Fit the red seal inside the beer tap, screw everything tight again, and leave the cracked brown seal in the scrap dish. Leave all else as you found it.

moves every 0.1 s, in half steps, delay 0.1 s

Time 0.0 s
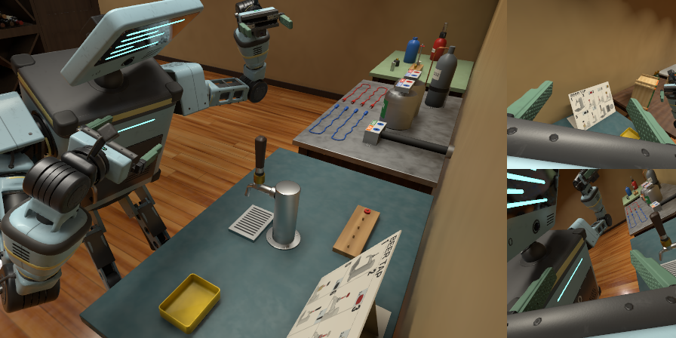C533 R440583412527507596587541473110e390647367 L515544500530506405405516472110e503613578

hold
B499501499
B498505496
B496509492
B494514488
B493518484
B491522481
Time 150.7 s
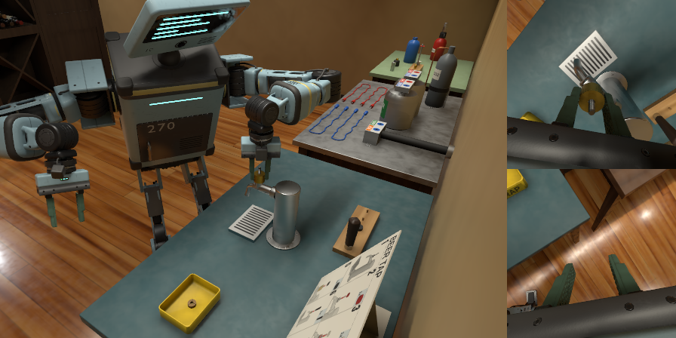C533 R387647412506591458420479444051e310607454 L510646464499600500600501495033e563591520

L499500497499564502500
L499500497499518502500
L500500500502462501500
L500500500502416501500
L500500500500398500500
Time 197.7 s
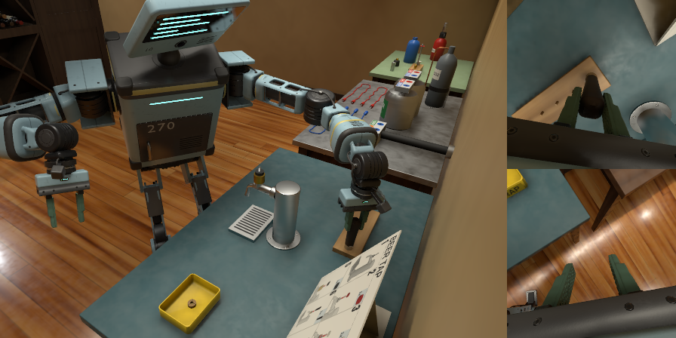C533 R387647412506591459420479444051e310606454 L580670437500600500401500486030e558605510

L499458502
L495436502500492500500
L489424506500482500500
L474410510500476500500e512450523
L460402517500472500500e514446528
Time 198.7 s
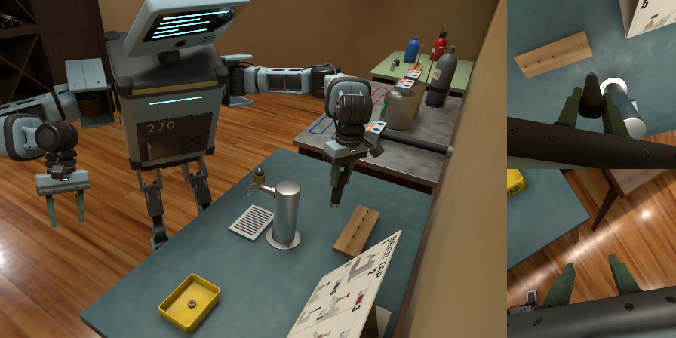C533 R387647412506591459420479444051e310606454 L563633444499600499411499454030e563586521

L408444536502472501500
L405450537502472501500
L402454538502470501500
L400460539501470503500
L398466538499472502500e487466499
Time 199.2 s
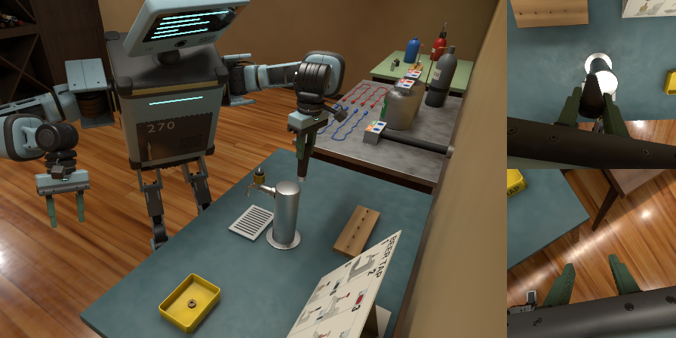C533 R387647412506591459420479444051e310606454 L537618454500600499428500431030e563578525

L403472536500474500500
L410480535502476501500
L430492526501484503500
L453502516499492502500
L475504506
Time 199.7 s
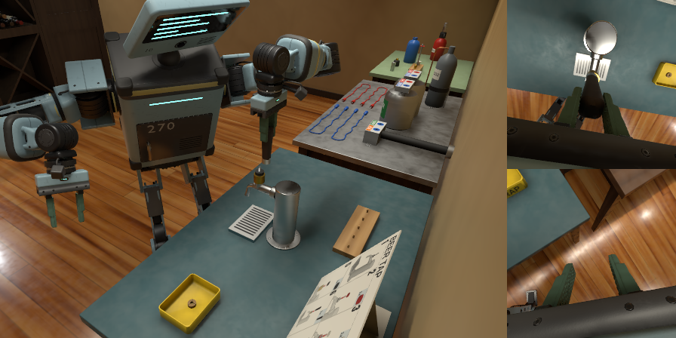C533 R387647412506591459420479444051e310607454 L513611463500600499445499417030e560571524

hold
L500500500
hold
L500502500
L499514497502498501500
L498526495
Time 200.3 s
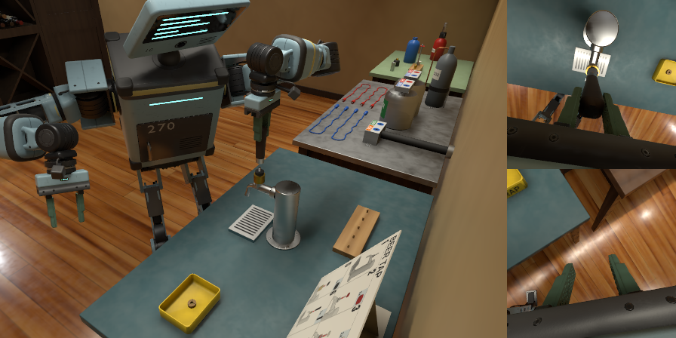C533 R387647412506591459420479444051e310607454 L510612465499600499446498416030e559571523

L500528496
L501526498
L500518500
L500512500
hold
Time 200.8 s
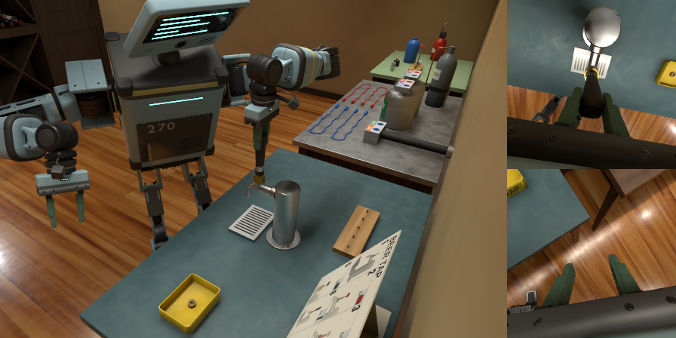C533 R387647412506591459420479444051e310607454 L510618464499600500447499415030e560574522

hold
L498506499500542500500
L498506499500586500500e501510494
L498506499500602500500
L498506499500604500500
L500506500500604500500
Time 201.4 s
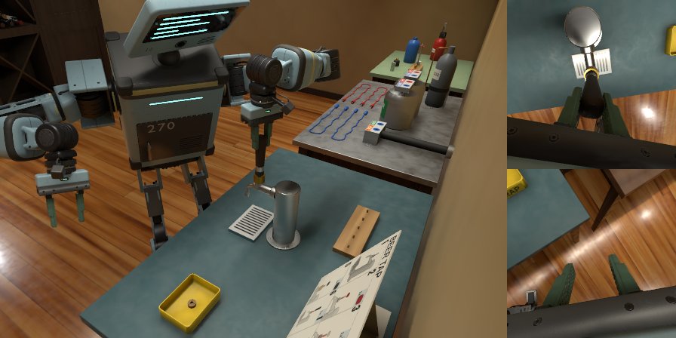C533 R387647412506591459420479444051e310607454 L510618464499600500412499452030e560575521

L500506500499604502500e503516497
L500506500499604502500
L500506500500604500500
L500506500500604500500
L500506500500604500500e503516497
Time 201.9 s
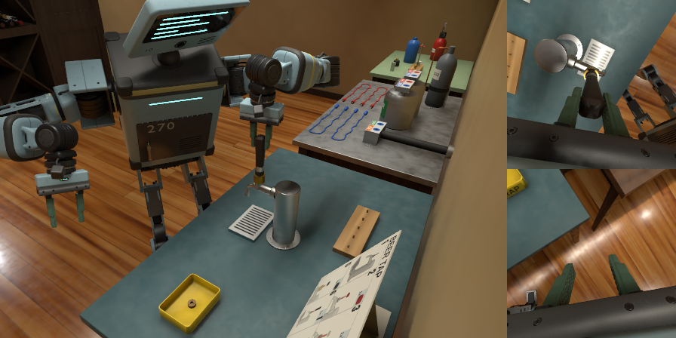C533 R387647412506591459420479444051e310607454 L509618463499600499411499545030e561580519

L500506500500604500500
L500506500500604500500e502504501
L500506500500604500500e500492504
L500506500500604500500
L501506498500604500500
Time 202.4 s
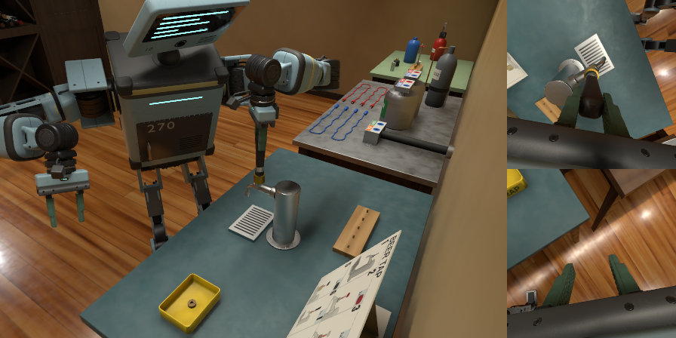C533 R387647412506591458420479444051e310606454 L509618464499600499487500599030e561581519

L501506498500602500500e500502500
L501506498500602500500e500492504
L501506498500604500500
L501506498499604502500e503512499
L501506498502604501500e499494502
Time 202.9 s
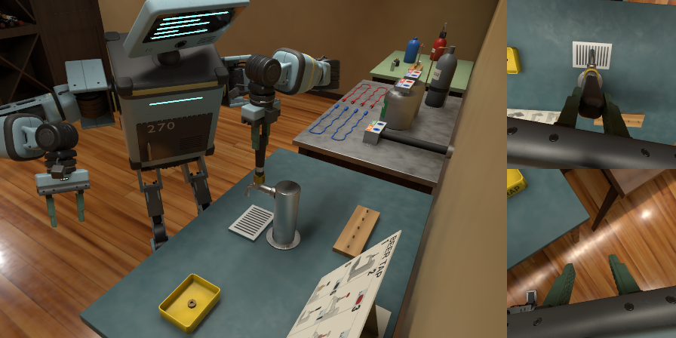C533 R387647413506591458420479444051e310607454 L509618464499600499574501567030e561582519

L499506497500604500500e499494502
L499506497500604500500
L499506497500604500500e502512496
L499506497502598501517
L499506497502562501500
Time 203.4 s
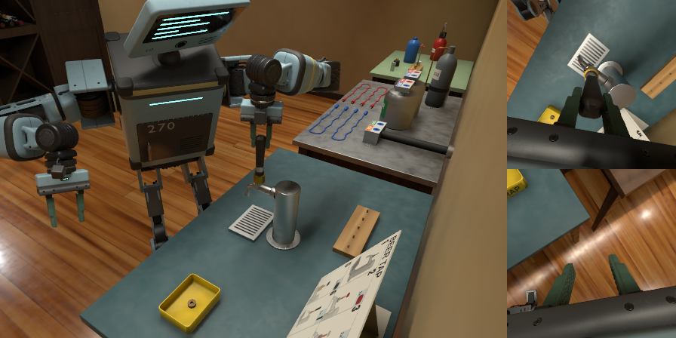C533 R387647412506591458420479444051e310606454 L510618464499600499595501468030e561583518

L498504499500516500500
L500498500500458500500
L500498500500414500500e499484506
L500500500500396500500
L500500500500392500500
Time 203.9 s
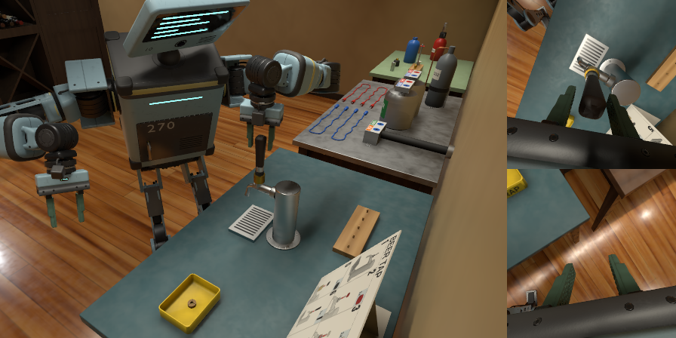C533 R387647412506591459420479444051e310607454 L509619464499600500600501493047e561582519

L500498500500392500500e498482505
L500500500500392500500
L500500500500394500500
L500500500500392500500e496480505
L501500498500392500500
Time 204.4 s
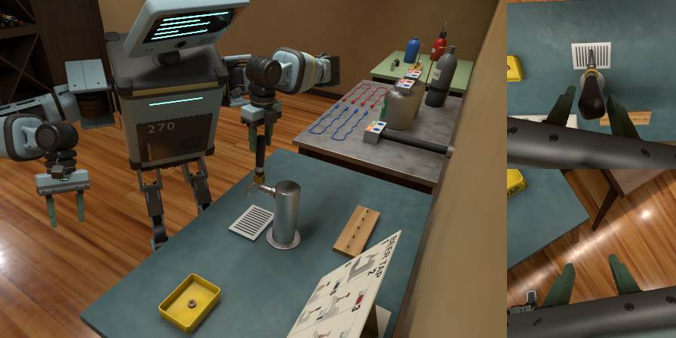C533 R387647412506591459420479444051e310607454 L509619464499600500566501575047e561579520

L500500500500392500500
L500500500500392500500
L500498500500392500500e495478506
L500500500502392501500
L500500500500394500500
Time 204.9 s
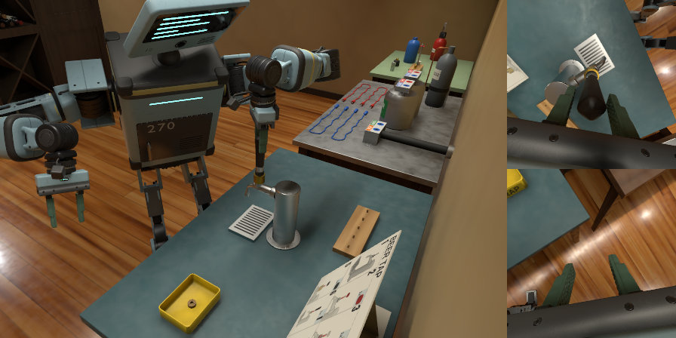C533 R387647412506591459420479444051e310607454 L510619464499600499461500592047e560573522

L500500500501392498500e495480506
L500500500500392500500
L500498500500392500500
L502500501500394500500e494478508
L500500500500394500500
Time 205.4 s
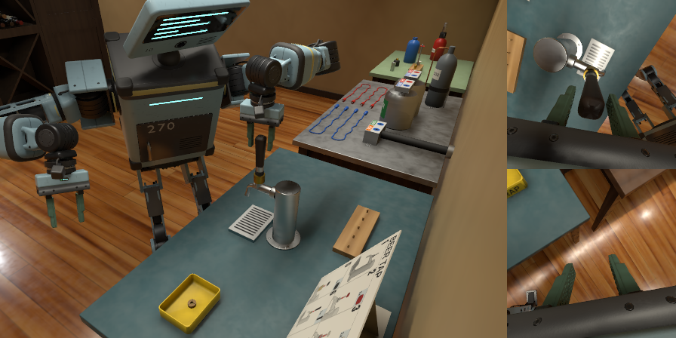C533 R387647412506591459420479444051e310607454 L510619464499600500401499514047e558568524

L500500500500392500500
L500500500501392498500e491478505
L500498500501392498500
L500498500500392500500
L500500500500400500470e490478507
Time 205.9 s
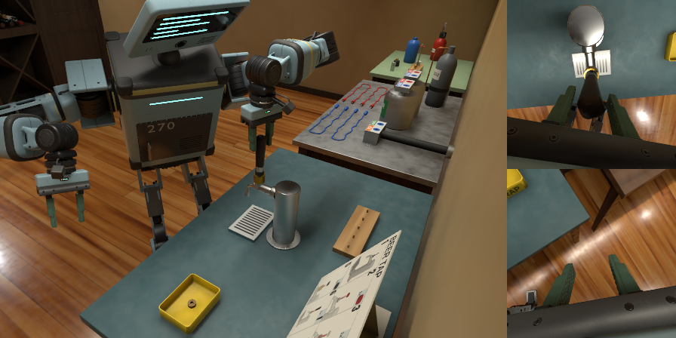C533 R387647412506591459420479444051e310606454 L510619464499600499436499423047e556562526

L500500500500436500500
L500500500500476500500e501504498
hold
hold
L498500499500500500500
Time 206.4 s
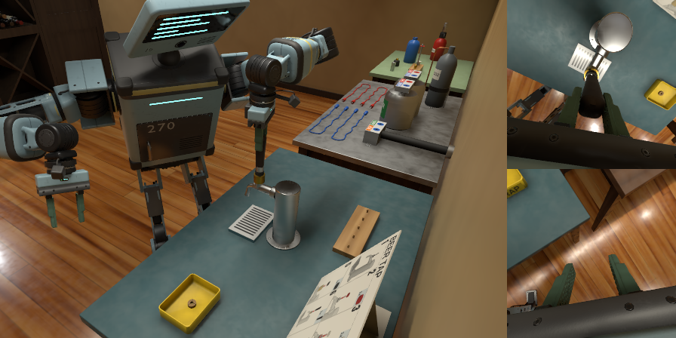C533 R387647412506591459420479444051e310607454 L510618464499600500471499404030e556561526

hold
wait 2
L500500500500546500500
L500500500500590500500
L498500499500606500500
L498500499499606502500e507518494
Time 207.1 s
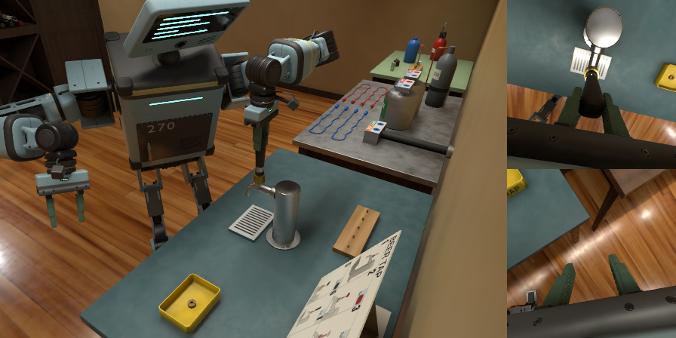C533 R387647412506591459420479444051e310607454 L510619464499600500441499419030e557564525

L498500499501606503500
L498500499500606500500
L500500500499606502500e506518496
L500500500499608502500
L498500499499608502500
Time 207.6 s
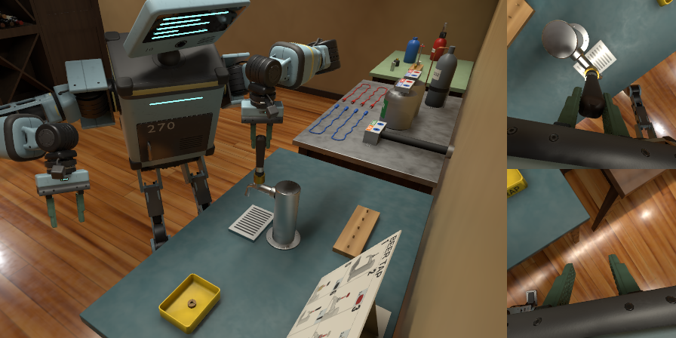C533 R387647412506591459420479444051e310607454 L510619464499600500400499506030e559569523

L498500499499608502500e505520494
L498500499499606502500
L498500499499606502500
L500500500500606500500e502514495
L500500500500606500500
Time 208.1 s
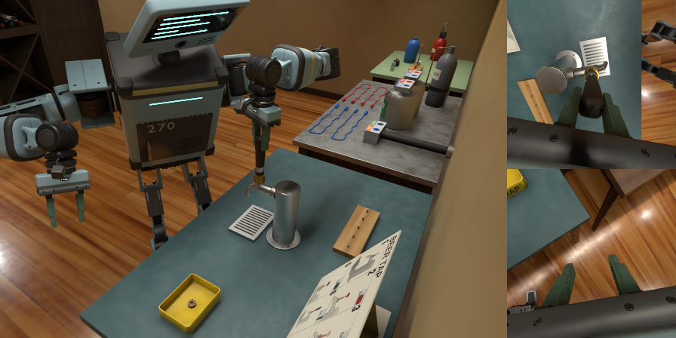C533 R387647412506591459420479444051e310607454 L510619464499600499453500588030e560575521

L500500500500606500500
L500500500502606501500e502516495
L498500499500608500500
L498500499500606500500e501512494
L500500500500606500500
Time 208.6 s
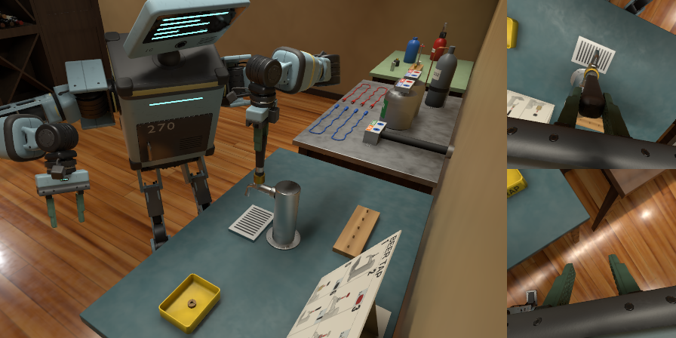C533 R387647412506591459420479444051e310607454 L510619464499600499550501587030e561579520

L500500500500606500500
L500500500502606501500e501514494
L498500499500606500500
L498500499500606500500
L500500500500600500517e500512496
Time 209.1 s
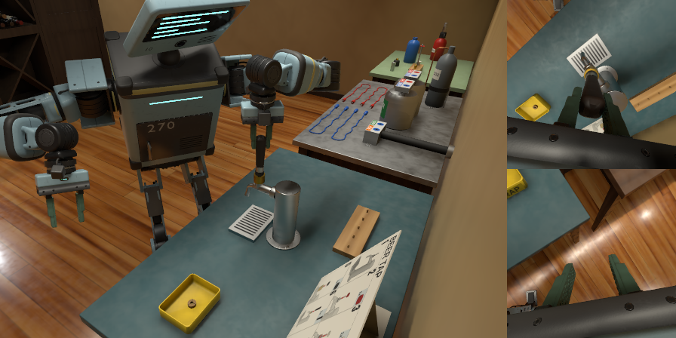C533 R387647412506591458420479444051e310606454 L510619464499600500600501504030e561583518

L500500500500562500500
L498500499500514500500
L498500499500460500500
L500502500500416500500
L502500501500396500500e500482509
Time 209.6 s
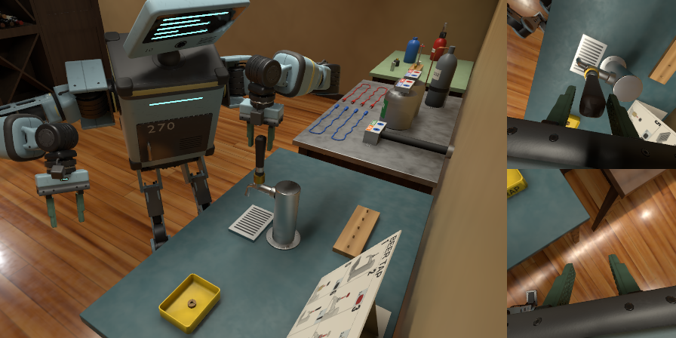C533 R387647412506591459420479444051e310607454 L509619464499600500598501479047e561584518

L502500501500392500500
L500498500500392500500
L500500500500392500500e498482505
L500500500500392500500
L500500500500392500500
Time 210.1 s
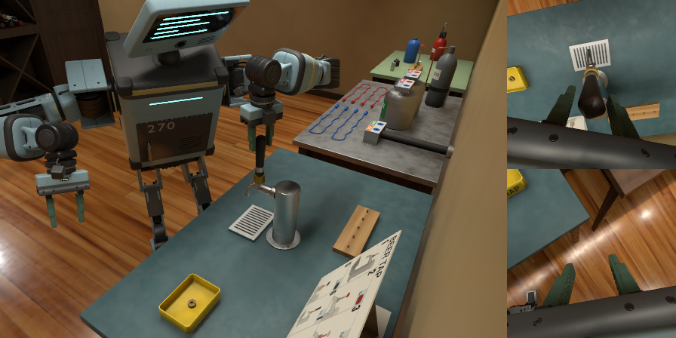C533 R387647412506591459420479444051e310607454 L510619464499600500576501565047e561580519

L500500500500392500500
L500500500500394500500e499482508
L500500500500394500500
L500500500500392500500
L500500500500392500500e497482507
